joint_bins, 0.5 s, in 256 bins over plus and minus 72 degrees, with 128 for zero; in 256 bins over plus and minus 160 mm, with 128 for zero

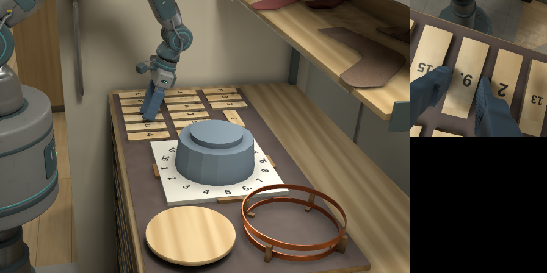R joints -24 45 108 10 47 11, 423 207 34, -35 -2 -94, -8 100 1, 40. Torso joints 247. Base. Camera 347 -1234 701, 16 87 -46, 99 -15 5

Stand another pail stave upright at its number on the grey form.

128 128 128 133 127 123 114 128 128 128 128
